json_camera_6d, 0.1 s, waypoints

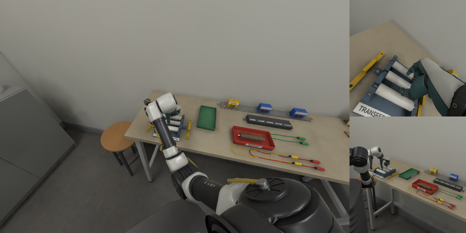R -27 11 743, -2 72 69, 21 -68 71, 26, tips 15 18 125, 15 76 125, 6 44 74, -10 40 65, -22 40 58. Base. Head -30 42. Camera 1440, 2 -72 -70
{"arm": {"position": [-0.027, 0.011, 0.743], "rotation": [-0.978, -0.158, 0.133, 0.205, -0.677, 0.707], "gripper": 0.026, "thumb": [0.015, 0.018, 0.125], "index": [0.015, 0.076, 0.125], "middle": [0.006, 0.044, 0.074], "ring": [-0.010, 0.040, 0.065], "little": [-0.022, 0.040, 0.058]}, "base": [0.000, 0.000, 0.000], "head": [-0.522, 0.734]}

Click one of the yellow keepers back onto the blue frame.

{"arm": {"position": [-0.071, -0.008, 0.738], "rotation": [-0.980, -0.152, 0.127, 0.197, -0.680, 0.706], "gripper": 0.041, "thumb": [0.015, 0.008, 0.124], "index": [0.015, 0.086, 0.125], "middle": [0.006, 0.044, 0.074], "ring": [-0.010, 0.040, 0.065], "little": [-0.021, 0.039, 0.060]}, "base": [0.000, -0.001, 0.001], "head": [-0.516, 0.734]}
